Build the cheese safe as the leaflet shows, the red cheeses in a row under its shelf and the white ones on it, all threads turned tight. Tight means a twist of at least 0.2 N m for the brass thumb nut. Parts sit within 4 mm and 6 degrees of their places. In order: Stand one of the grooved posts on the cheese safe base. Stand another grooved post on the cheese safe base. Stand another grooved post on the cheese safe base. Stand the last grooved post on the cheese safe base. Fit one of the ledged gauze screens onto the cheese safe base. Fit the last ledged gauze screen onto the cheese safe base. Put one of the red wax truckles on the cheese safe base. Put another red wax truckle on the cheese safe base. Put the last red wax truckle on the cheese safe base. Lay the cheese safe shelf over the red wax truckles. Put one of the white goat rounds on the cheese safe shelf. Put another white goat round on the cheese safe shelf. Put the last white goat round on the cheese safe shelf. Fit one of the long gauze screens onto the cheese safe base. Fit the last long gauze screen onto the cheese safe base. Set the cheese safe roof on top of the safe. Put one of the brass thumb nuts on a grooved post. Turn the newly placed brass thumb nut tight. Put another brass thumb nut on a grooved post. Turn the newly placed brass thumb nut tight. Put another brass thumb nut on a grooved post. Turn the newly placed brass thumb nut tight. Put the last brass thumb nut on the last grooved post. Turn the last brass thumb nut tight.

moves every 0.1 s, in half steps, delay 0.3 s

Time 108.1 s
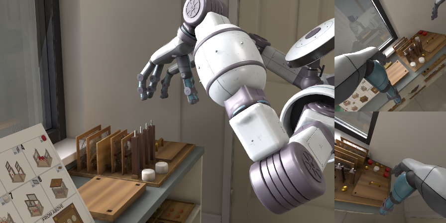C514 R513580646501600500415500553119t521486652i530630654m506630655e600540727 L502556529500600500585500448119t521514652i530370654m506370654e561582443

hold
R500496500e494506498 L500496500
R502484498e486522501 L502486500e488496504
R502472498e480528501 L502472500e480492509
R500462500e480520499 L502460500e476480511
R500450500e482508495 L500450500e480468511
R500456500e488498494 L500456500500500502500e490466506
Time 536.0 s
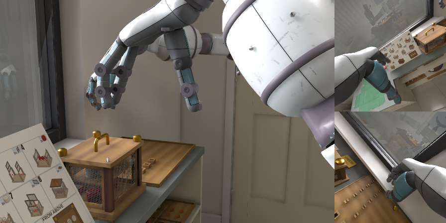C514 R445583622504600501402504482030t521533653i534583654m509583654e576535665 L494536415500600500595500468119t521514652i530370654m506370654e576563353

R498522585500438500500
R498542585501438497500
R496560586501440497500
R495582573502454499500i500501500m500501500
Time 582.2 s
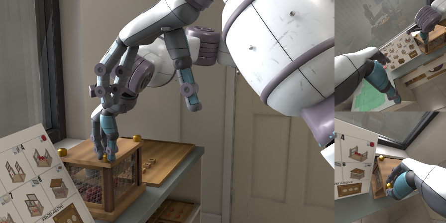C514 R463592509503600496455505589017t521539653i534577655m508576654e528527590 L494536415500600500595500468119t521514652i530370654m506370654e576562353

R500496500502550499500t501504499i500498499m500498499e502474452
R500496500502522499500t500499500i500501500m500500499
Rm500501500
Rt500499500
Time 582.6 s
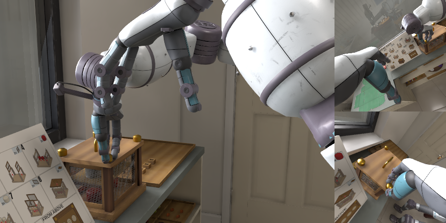C514 R463592509501600496520503598017t521539653i534578655m508576654e527522570 L494536415500600500595500468119t521514652i530370654m506370654e576562353

R500496500t500499500i500501500m500501500
Rt500498500i500502500m500502500
Rt500494500i500506500m500506500
Rt500495500i500504500
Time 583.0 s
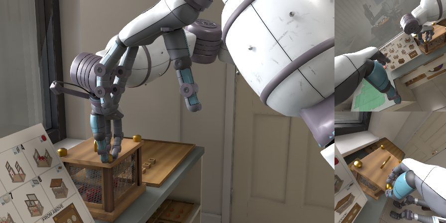C514 R463591509501600497523503597020t521537654i534579655m508577654e527522569 L494536415500600500595500468119t521514652i530370654m506370654e576562353

Rt500497500
R500500500500492500500
R500498500500468500500
R501496502500442500500e502496542
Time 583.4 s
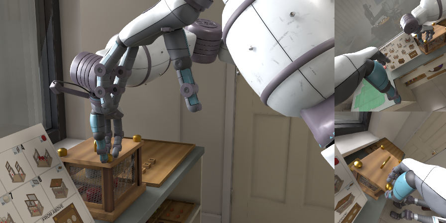C514 R463591509501600497523503597030t521532654i534584655m508583654e527522569 L494536415500600500595500468119t521514652i530370654m506370654e576562353

R503498501498418501500
R503500501498404501500e507502581
R501500502498398501500
R501500502498398501500
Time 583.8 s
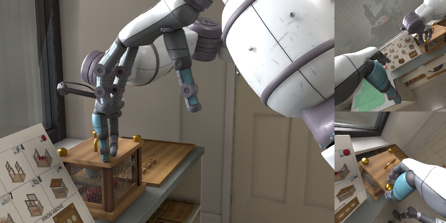C514 R463591509503600497492503600031t521532654i534584655m508583654e527521574 L494536415500600500595500468119t521514652i530370654m506370654e576562353

R501498502498398501500
R503500501498398501500e527500599
R501500502496396502500
R501498502496398502500e530520596
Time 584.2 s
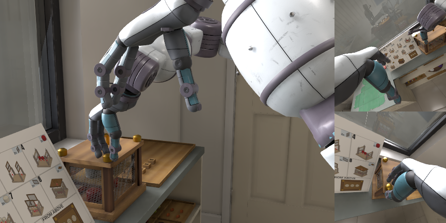C514 R463591509505600499427504568031t521532654i534584655m508583654e530520592 L494536415500600500595500468119t521514652i530370654m506370654e576563353

R501500502496404500500
R499500503496410500500e523534568
R499504503497416499500
R496498502497422499500e515538542
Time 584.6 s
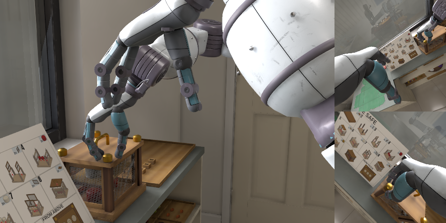C514 R463590509504600503401505490031t521532654i534584655m508583654e537523615 L494535415500600500595500468119t521514652i530370654m506370654e576562353

R498496501496426500500
R498500501496428500500
R498506501497428499500
R496500500499426498500
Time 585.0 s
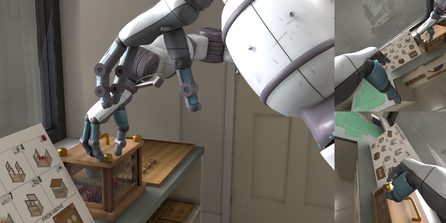C514 R463591510503600505419505441031t521532654i534584655m508583654e539529622 L494535415500600500595500468119t521514652i530370654m506370654e576562353

R497502499498422496500
R499502498498418496500
R499502498499414498500
R499500498499410498500t501502500i500498500
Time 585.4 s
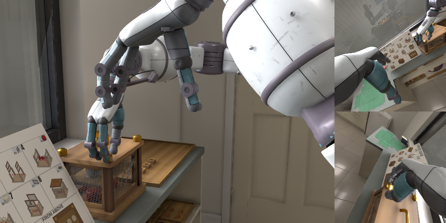C514 R463591510501600505462505408031t521532654i534584655m508583654e538540623 L494536415500600500595500468119t521514652i530370654m506370654e576562353

R499502498501414497500t501506500i500495500m501497501e467514414
R498504496501426497500t500507500i500494500m501496501
R500504496501450497500t500506500i500493500m500495500
R501502497501478497500t500505500i500498500m500494500
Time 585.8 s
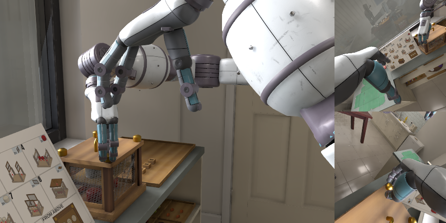C514 R462591510498600503532503405028t521534654i534582655m509583654e531551607 L494536415500600499595500468119t521514652i530370654m506370654e576562353

R501500502502512499500t500500499m500494499e501492508
R501500502502542499500m500498499
R501500502502568499500t500505499i499495499
R503502501500586500500t501509498i499493498m500497498e530482585
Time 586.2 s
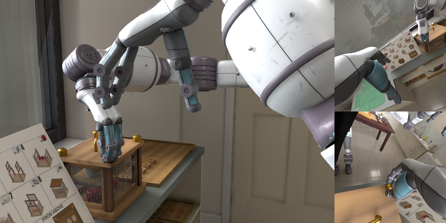C514 R462592510499600502552503415019t521538654i534578655m509578655e529551599 L494536415500600500595500468119t521514652i530370654m506370654e576562353

R503500501498592501500t501512497i499492498m500496498e536456589
R503498501498586501500
R501500502498580501500
R500500500496576502500t503510498m499495498e521446537
